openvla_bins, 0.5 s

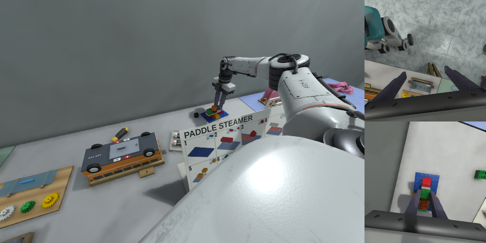R 225 -96 787, 0 73 68, 47 60 -64, 31. L -444 327 -19, 0 73 68, -74 46 -49, 128. Base. Head -42 43. Camera 530, 0 -73 -68

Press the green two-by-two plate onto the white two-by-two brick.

128 128 127 129 128 128 97 128 128 128 128 128 128 255 128 128 128 128 128
